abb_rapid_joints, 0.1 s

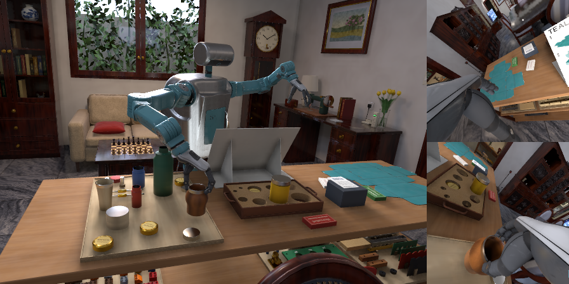R joints 63 86 -62 68 117 -55 -47, 460 -607 953, 0 0 -100, 95 32 0, 53, tips 15 11 125, 24 79 125, 7 79 125. L joints 100 76 -62 113 85 -85 27, 469 360 1151, 0 0 -100, -99 17 0, 96, tips 15 12 123, 23 -106 124, 6 -106 125. Torso joints 297. Base. Camera 996 -1376 1391, -51 81 -28, 84 55 6
T_ROB_R: MoveAbsJ [63.0,86.2,-61.8,68.4,116.7,-55.2,-47.1], vmax, fine, tool0;
T_ROB_R: g_MoveTo 52.7;
T_ROB_R: Set_thumb [15.3,11.2,124.6];
T_ROB_R: Set_index [24.1,79.0,125.3];
T_ROB_R: Set_middle [6.8,78.9,125.3];
T_ROB_L: MoveAbsJ [99.9,76.5,-61.9,113.2,85.5,-84.6,26.8], vmax, fine, tool0;
T_ROB_L: g_MoveTo 96.0;
T_ROB_L: Set_thumb [15.2,12.0,123.1];
T_ROB_L: Set_index [23.3,-105.6,124.3];
T_ROB_L: Set_middle [6.1,-106.2,125.3];
Set_torso [296.8];
Set_base [0.0,0.0,0.0];

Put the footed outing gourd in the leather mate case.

T_ROB_R: MoveAbsJ [62.8,86.4,-61.8,68.0,117.2,-55.3,-47.7], vmax, fine, tool0;
T_ROB_R: g_MoveTo 37.7;
T_ROB_R: Set_thumb [17.1,35.7,120.6];
T_ROB_R: Set_index [22.7,65.4,123.4];
T_ROB_R: Set_middle [6.5,66.2,122.1];
T_ROB_L: MoveAbsJ [100.2,76.4,-61.8,113.7,85.5,-85.0,27.3], vmax, fine, tool0;
Set_base [20.8,24.1,0.1];
